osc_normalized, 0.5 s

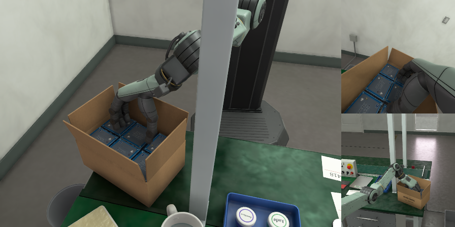R 750 -450 119, 22 -12 -97, -47 -88 0, 78, tips 19 7 148, 27 104 150, 5 104 150, -16 105 146. Camera 1235 -317 606, -75 -6 -66, -7 100 -1

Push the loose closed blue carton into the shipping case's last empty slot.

[0.017, 0.079, 0.119, 0.026, 0.044, 0.174, -0.35, 0.000, 0.000, 0.000, 0.000, 0.000, 0.000, 0.000, 0.000, 0.000, 0.000, 0.000, 0.000]
